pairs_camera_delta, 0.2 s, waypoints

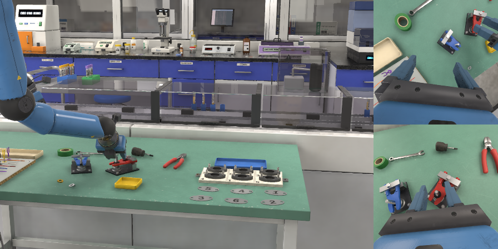R -250 108 1804, 5 43 90, 100 2 -7, 44. L -507 -2 1809, 35 86 37, 62 8 -78, 94. Camera 572, 1 -97 -22

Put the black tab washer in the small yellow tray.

R: position x=+0 y=+2 z=+1 grip=-14 | L: position x=+0 y=+0 z=+0
